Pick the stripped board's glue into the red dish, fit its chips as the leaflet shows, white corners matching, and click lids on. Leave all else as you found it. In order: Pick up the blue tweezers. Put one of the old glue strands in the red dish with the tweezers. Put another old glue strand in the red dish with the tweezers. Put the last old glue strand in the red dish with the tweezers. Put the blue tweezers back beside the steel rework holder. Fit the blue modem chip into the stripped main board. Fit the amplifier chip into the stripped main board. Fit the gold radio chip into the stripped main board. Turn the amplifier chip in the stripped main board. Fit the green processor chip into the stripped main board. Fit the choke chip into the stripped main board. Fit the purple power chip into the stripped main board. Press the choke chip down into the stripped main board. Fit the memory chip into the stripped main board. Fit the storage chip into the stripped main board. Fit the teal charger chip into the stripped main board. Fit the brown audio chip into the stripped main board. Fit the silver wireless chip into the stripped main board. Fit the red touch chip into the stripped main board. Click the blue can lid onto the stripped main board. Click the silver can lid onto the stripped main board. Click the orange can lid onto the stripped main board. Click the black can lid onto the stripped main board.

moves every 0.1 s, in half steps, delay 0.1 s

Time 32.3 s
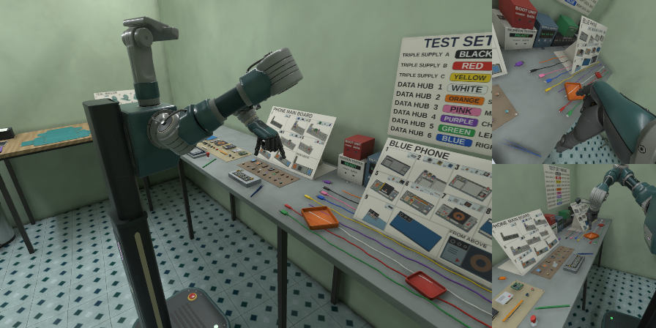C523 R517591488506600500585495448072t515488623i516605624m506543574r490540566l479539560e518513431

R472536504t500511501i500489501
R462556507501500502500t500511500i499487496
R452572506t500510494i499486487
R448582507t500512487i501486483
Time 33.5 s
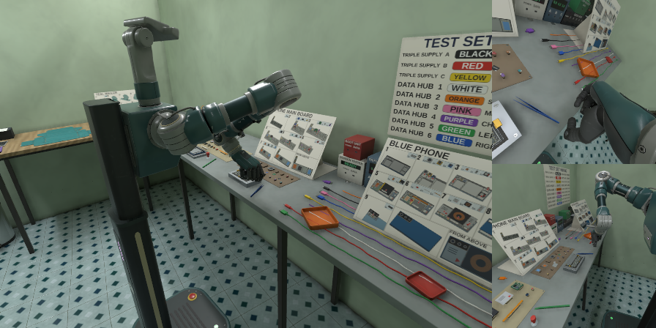C523 R499621491504600501586497449010t517529606i518565608m506543574r490540566l479539560e523528458

Rt500500498i501494497m500500499r500500499l500500499
Rt500498500i500499500m500500501r501500500l501500500
Rt500501500i500499500m500500501r501500500
Rt501507498i501494498m500500499r500500498l500500499
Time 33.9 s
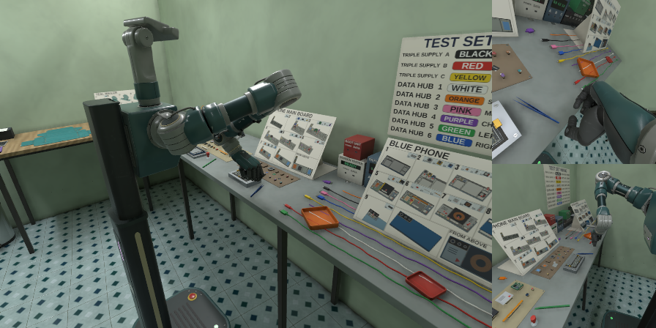C523 R499621491503600501586497449007t517530605i518560607m506543573r490540566l479539559e523528458

Rt500503500i500501500m500501500r499500500l500500501
Rt501504498i501496498m500500499r499500499l500500499
Rt500498502i499504502m500500501r500500501l500500501
Ri499502501
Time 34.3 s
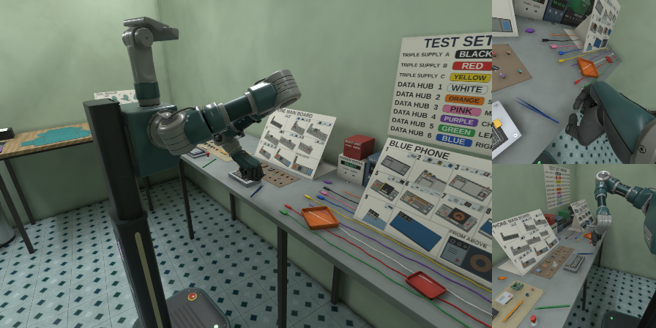C523 R499621491503600501586498449002t518534605i519559606m506543573r490540565l479539559e523528458

hold
hold
R499508506
R502522515
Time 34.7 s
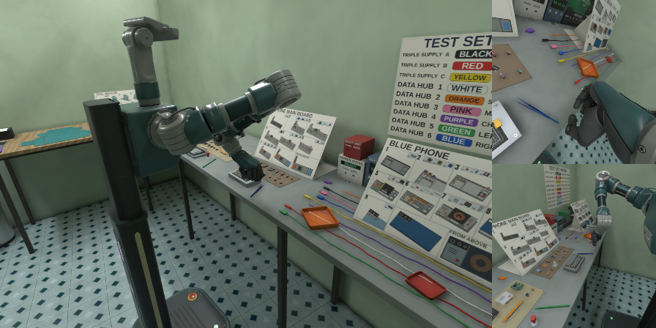C523 R499621491503600501586498449005t518532607i518561608m506543574r490540566l478539560e523528459

R505542527
R507554538
R508552535
R505542527502500499500
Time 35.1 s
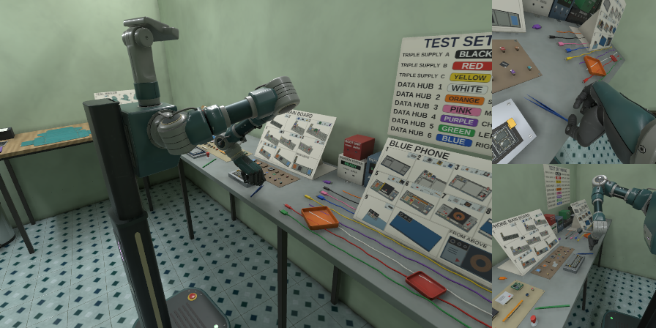C523 R501631498503600501586497449005t518532607i518561608m506543574r490540566l478539560e523535466

R502530515
R500520507
R497510502
hold
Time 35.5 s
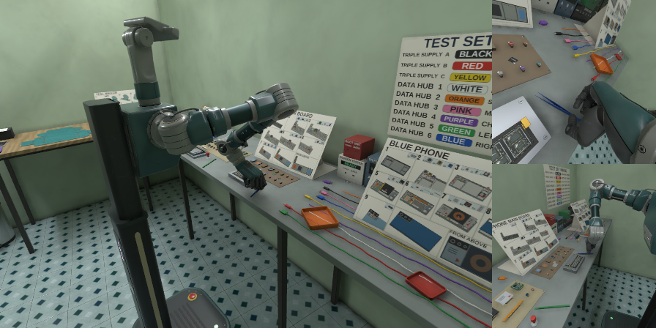C523 R501636500504600501586498449005t518532607i518561608m506543574r490540566l478539560e523539468

hold
hold
R500510500
R499520498
R497524499
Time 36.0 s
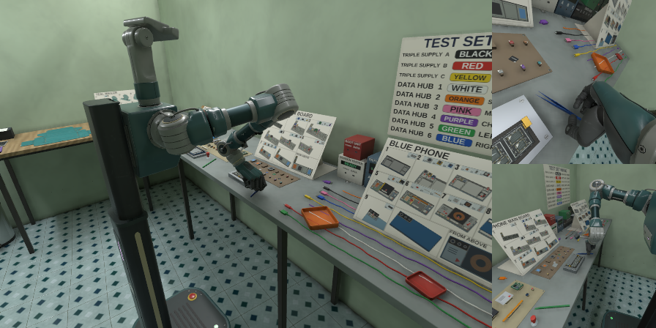C523 R501638500504600501586498449005t518532607i518561608m506543574r490540566l478539560e523541469

R497518499e501524502
R497510499e504518495
hold
hold
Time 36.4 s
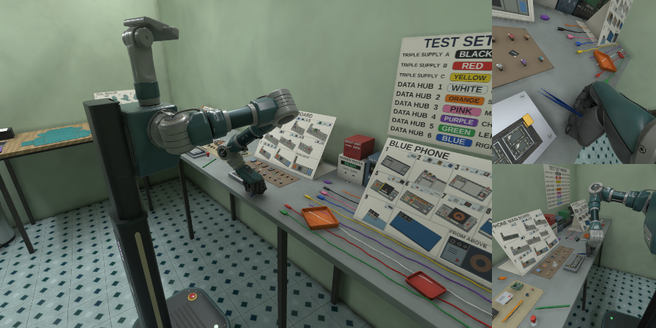C523 R501640500504600501586498449005t518532606i518561608m506543574r490540566l478539560e524544468

Rt499500500
Rt499505500i500495500
Ri501495500
Rt500504500
Ri500495500
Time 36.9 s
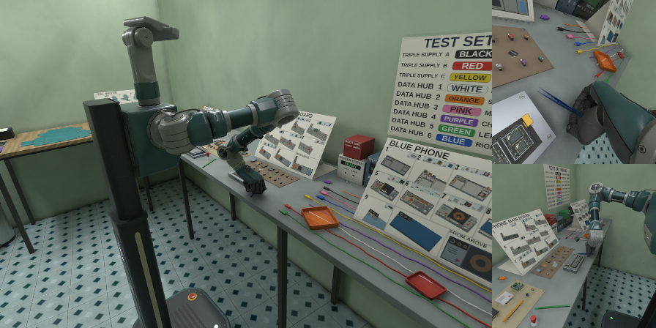C523 R501640499504600501586498449000t517537606i519557608m506543574r490540566l478539560e524544468

Ri500495500
Rt500501500
Rt500502500i500498500
Rt500500499i500499499l500500499
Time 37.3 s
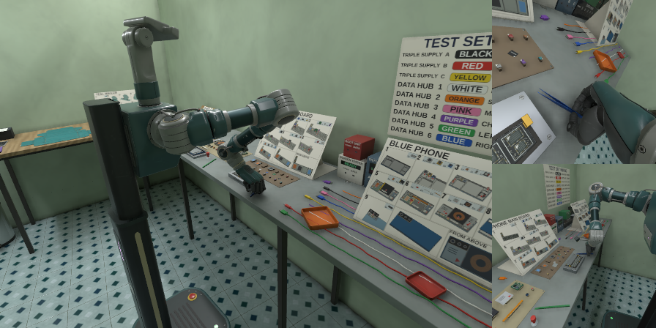C523 R501640499504600501586497449000t517537607i519554608m506543574r490540566l478539560e524544468

Rm500500498r500500498l500500498
Rt500501499i500497499
R498496501m500500497r500500498l501500498
R498488501i500498500r500501498
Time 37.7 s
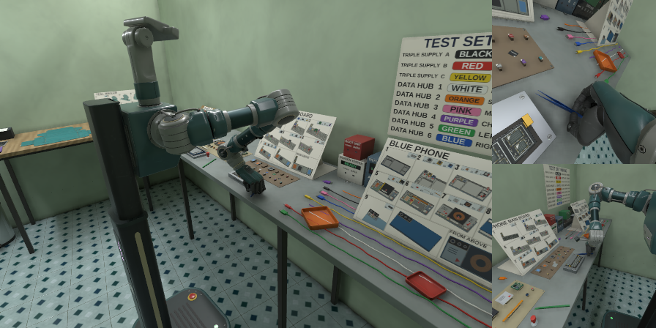C523 R501640499504600501586498449000t517537606i519553608m506543572r490540564l478539558e524544468

R498478501
R497466499
R497460499
R497460499
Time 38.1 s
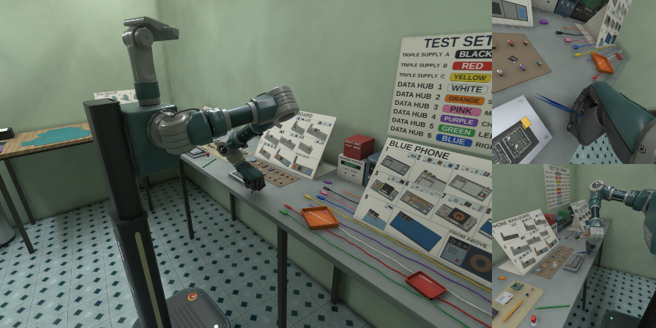C523 R501635500504600502586498449000t517537606i519553608m506543571r490541563l479539557e524541467

R496470500
R497484502
hold
hold
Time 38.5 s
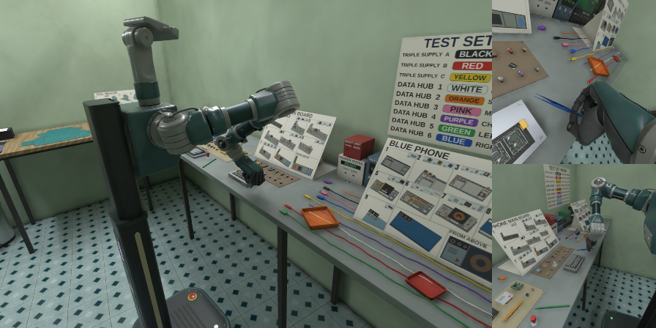C523 R501630500504600501586498449000t517537606i519553608m506543571r490541563l479539557e524537465

R497500499
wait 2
R490496506496500500500
R482494516491498501500t501501500
R468488532483496503500
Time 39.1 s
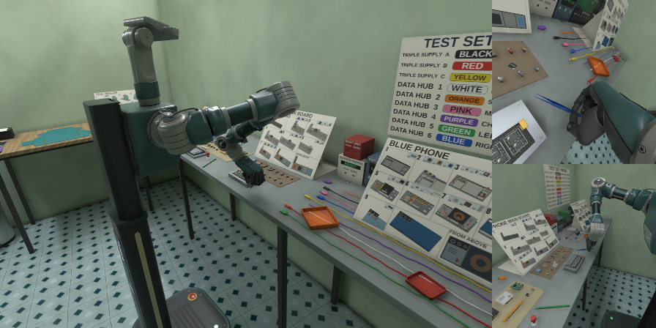C523 R500630500503600500586497449000t517537606i519553608m506543571r490541563l479539557e523537468

R458482543475494506500
R450476552469492507500
R446476557468490508500
R444476561465490508500
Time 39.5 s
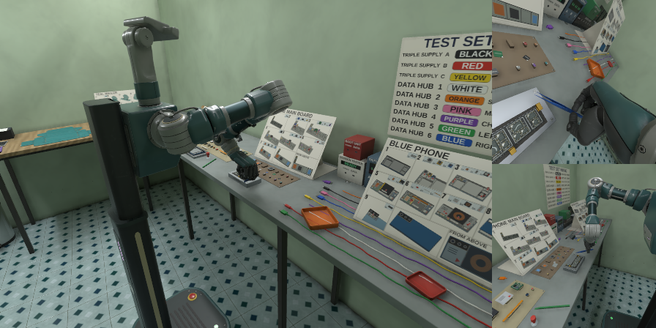C523 R493627507500599485588493453000t518537606i519553608m506543571r490541563l479539557e518537478

R444478561465492508500
R446480560467492507500
R450482555470492505500e447526566
R459486544476494503500e460534549
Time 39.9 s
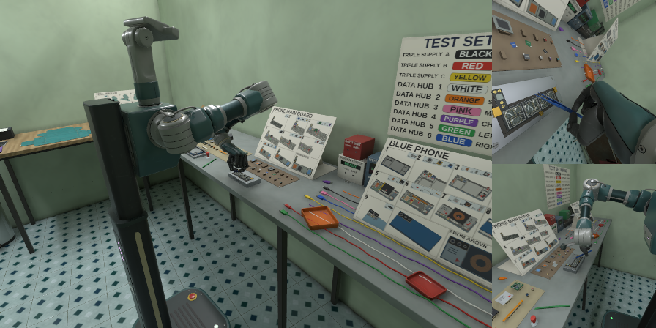C523 R481622520496591459591487462000t518537606i519553608m506543571r490541563l479539557e505541498

R469492533483496503500e467526537
R484500520491498501500e475512525
R491506508
hold
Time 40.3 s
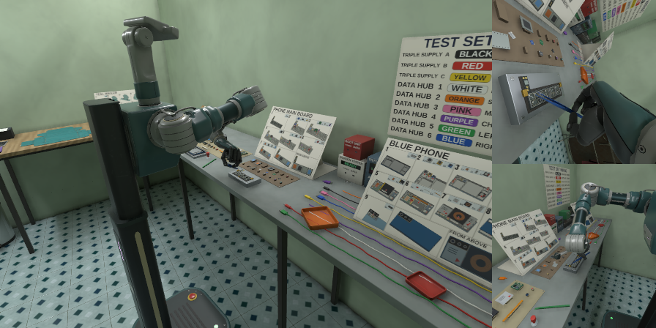C523 R476621525496586449593484466000t518537606i519553608m506543571r490541563l479539557e500544504

R497502499500500500500
hold
hold
hold
R497502499
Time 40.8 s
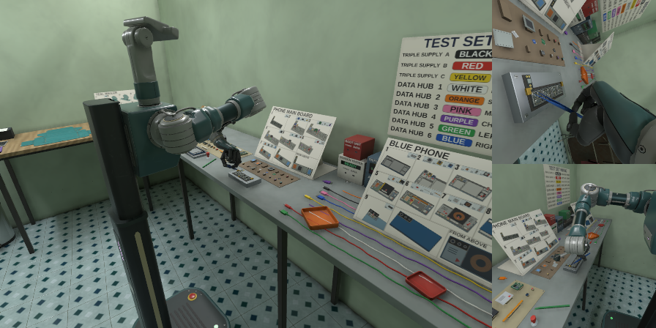C523 R475621526496586449593484466000t518537606i519553608m506543571r490541563l479539557e499544504

R494502499
R493504497500498500500
R494504494500496500500
R499504494500494500500
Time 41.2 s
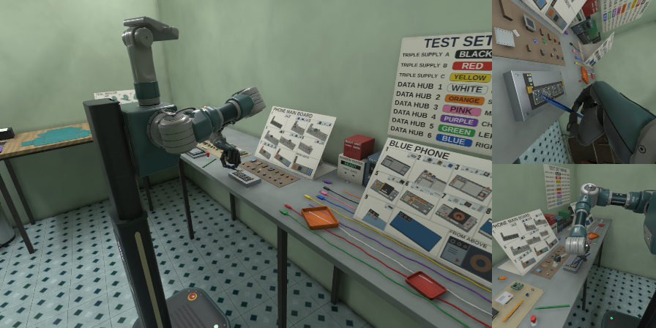C523 R475622525496586449593484467000t518537606i519553608m506543571r490541563l479539557e499545504

R503504493500494500500
R506504494
R503506493500498500500e507514496
R501506494
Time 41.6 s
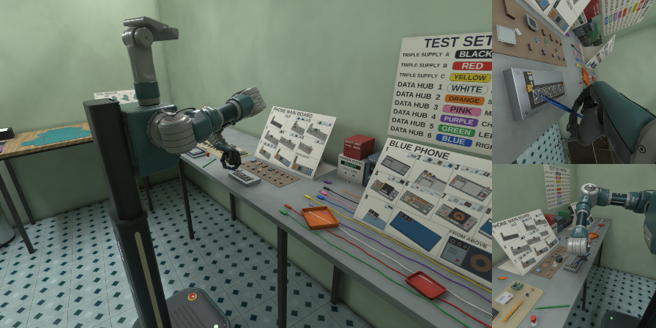C523 R476623524498586449594484470000t518537606i519553608m506543571r490541563l479539557e500545503

R500506496
hold
hold
hold
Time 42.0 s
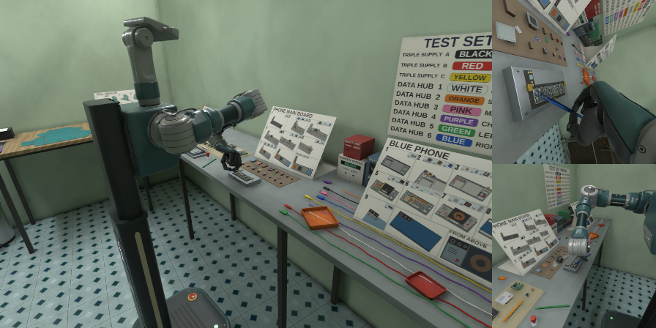C523 R476624524498586449594484470000t518537606i519553608m506543571r490541563l479539557e501547503

Rt500502499i501498499
Rm500501498r500500499l500501499
R499500498t500503498i501497498r500500498l500501498
R498502497t500503499m500500497
Rm500500498r500501498
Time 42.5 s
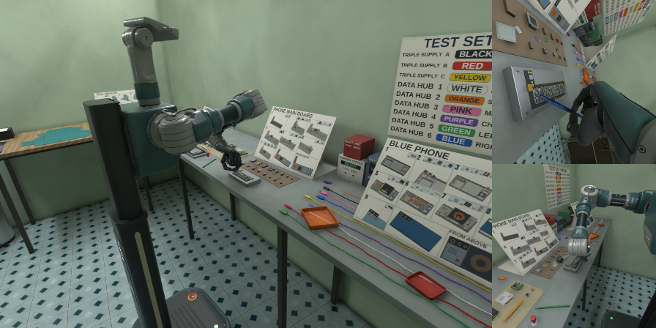C523 R476624523498586449594484470000t518538606i520552608m506544569r490541561l479540556e501547503

Rl500500499
hold
hold
Rt501504498i500496498m500500499r499500499l500500499
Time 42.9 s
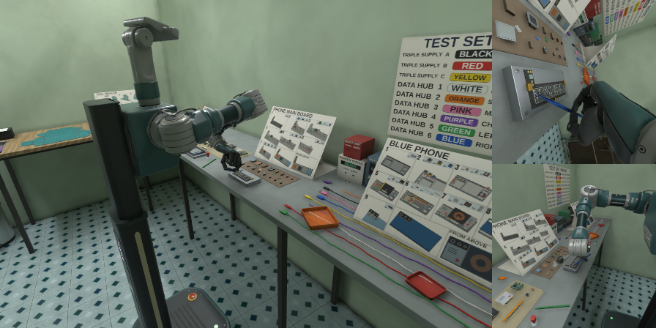C523 R476624523498586449594484470000t518538606i520552608m506544567r490542560l479540554e501547503

Rm500500497r499501498l500501498
Rt501505498r500501497
Ri501496498m500500497l500501498
Rm500501498r500501498
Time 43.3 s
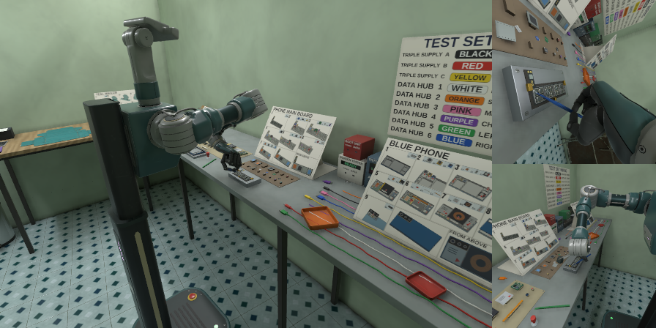C523 R476624523498586449594484470000t518538606i519552608m506544565r490542558l478541553e501547503

hold
R498496501
R498492501
R498486501
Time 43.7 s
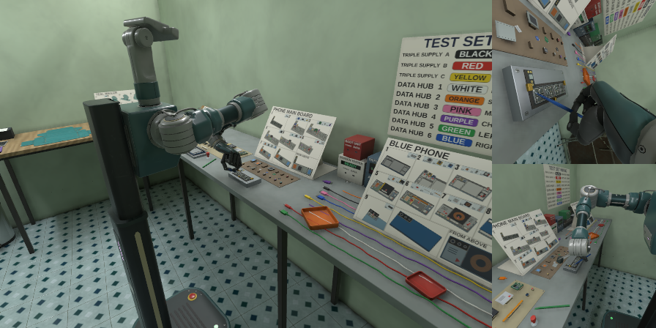C523 R476624523498586449594484470000t518538606i520552608m506545563r490543557l478542552e501546503

R497484499
R497484499
R497488499e495486503
R497492499
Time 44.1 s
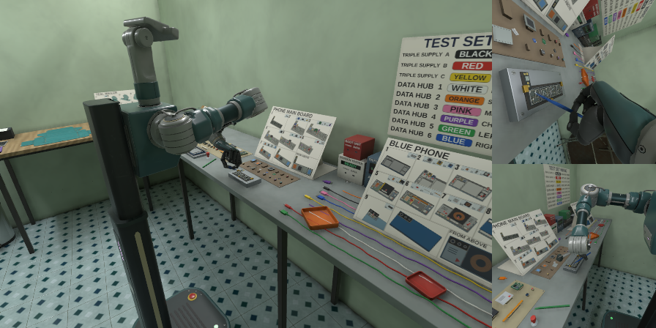C523 R476621524498586449594484470000t518538606i520552608m506545563r490543556l478542552e501544503

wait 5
R499500498
hold
hold
hold
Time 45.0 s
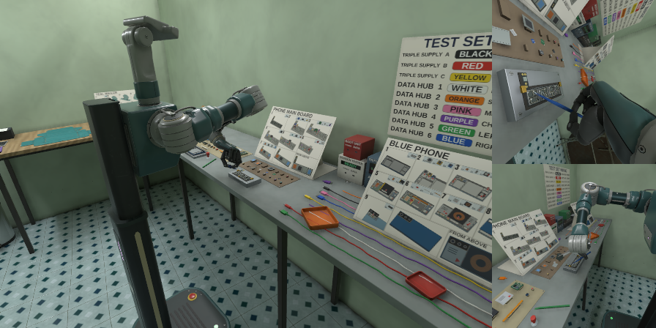C523 R476620523498586449594484470000t518538606i520552608m506545563r490543556l478542552e501543503

R512494478
R527490457
R549486432498500501500e536452452
R560486415e537434439
